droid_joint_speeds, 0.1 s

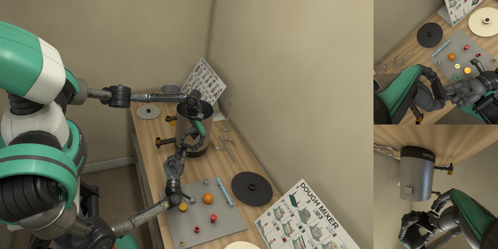R joints 14 0 -28 61 -55 53 -89, 476 116 223, 52 55 66, -18 82 -54, 17, tips 15 30 125, 23 62 125, 6 62 125, -10 42 57, -21 40 52. L joints 55 25 -47 77 57 -97 30, 502 120 263, -56 -7 -83, -82 16 54, 51, tips 15 -12 125, 24 -78 125, 6 -78 125, -10 -42 57, -22 -41 52. Torso joints 415. Base. Camera 215 -615 1034, 27 72 -64, 95 -30 6

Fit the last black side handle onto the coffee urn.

[-0.26, 0.21, 0.08, 0.05, 0.07, 0.26, -0.20, 0.70, 0.000, 0.000, 0.000, 0.000, 0.000, 0.000, 0.000, 0.000, 0.000, 0.001, -0.002, 0.019, 0.000, 0.000, 0.000, 0.13, 0.01, -0.10, -0.01, -0.21, 0.01, -0.02, 0.63, 0.000, 0.000, 0.000, 0.000, 0.000, 0.000, 0.000, 0.000, 0.000, 0.000, 0.000, 0.000, 0.000, 0.000, 0.000, 0.000, 0.000, 0.000, 0.00]
